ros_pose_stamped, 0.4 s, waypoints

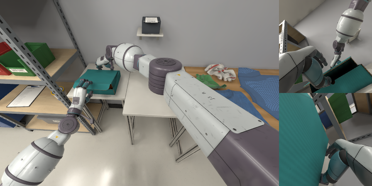R 970 289 58, 45 1 -89, 12 99 7, 76, tips 21 9 153, 30 106 155, 6 106 155. L 690 321 106, 92 -3 -38, -38 3 -92, 45, tips 21 -25 153, 30 -89 154, 6 -90 154. Base. Head 0 48. Camera 217 0 584, 67 0 -74, 0 -100 0
right_pose: {position: {x: 0.9701, y: 0.2891, z: 0.0577}, orientation: {x: 0.064, y: 0.971, z: 0.019, w: 0.229}}
right_gripper: {position: 0.0763}
right_thumb: {thumb_x: 0.0212, thumb_y: 0.0092, thumb_z: 0.1534}
right_index: {index_x: 0.0298, index_y: 0.1059, index_z: 0.1551}
right_middle: {middle_x: 0.0058, middle_y: 0.1059, middle_z: 0.1545}
left_pose: {position: {x: 0.6899, y: 0.3209, z: 0.1065}, orientation: {x: -0.572, y: 0.602, z: -0.398, w: 0.389}}
left_gripper: {position: 0.0447}
left_thumb: {thumb_x: 0.0214, thumb_y: -0.0246, thumb_z: 0.1529}
left_index: {index_x: 0.0299, index_y: -0.0895, index_z: 0.1545}
left_middle: {middle_x: 0.0057, middle_y: -0.0900, middle_z: 0.1544}
base: {forward: 0.0000, left: 0.0000, turn_left: 0.000}
head: {pan: 0.000, tilt: 0.839}

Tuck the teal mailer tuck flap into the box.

right_pose: {position: {x: 0.9703, y: 0.2891, z: 0.0574}, orientation: {x: 0.066, y: 0.969, z: 0.018, w: 0.237}}
right_thumb: {thumb_x: 0.0213, thumb_y: 0.0093, thumb_z: 0.1535}
right_index: {index_x: 0.0299, index_y: 0.1054, index_z: 0.1543}
right_middle: {middle_x: 0.0058, middle_y: 0.1060, middle_z: 0.1545}
left_pose: {position: {x: 0.6700, y: 0.3214, z: 0.1008}, orientation: {x: -0.550, y: 0.577, z: -0.434, w: 0.420}}
left_gripper: {position: 0.0326}
left_thumb: {thumb_x: 0.0215, thumb_y: -0.0294, thumb_z: 0.1529}
left_index: {index_x: 0.0299, index_y: -0.0825, index_z: 0.1545}
left_middle: {middle_x: 0.0057, middle_y: -0.0819, middle_z: 0.1544}
base: {forward: 0.0000, left: -0.0001, turn_left: 0.000}
